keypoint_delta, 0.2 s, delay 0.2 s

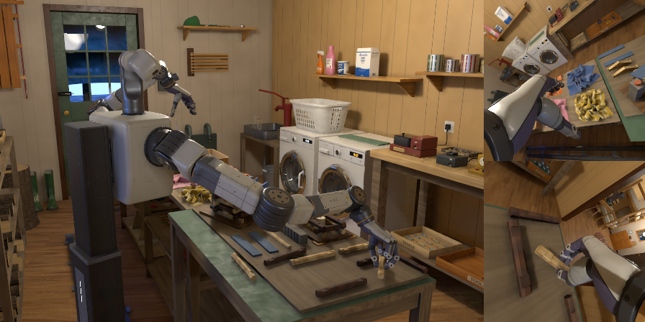R 438 634 1263, -7 97 -21, 94 0 -34, 13, tips 15 33 124, 24 60 125, 6 61 125, -10 40 61, -21 40 55. L -269 249 2001, 0 100 0, -77 0 -64, 96, tips 15 12 123, 21 -106 124, 4 -106 125, -13 -107 122, -28 -104 102. Base. Camera 685, 0 23 97, 100 0 0

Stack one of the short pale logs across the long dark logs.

R477454544522500488501500506t501515495i499493498m499492497r500501495l500501497 L499500500 B500500500
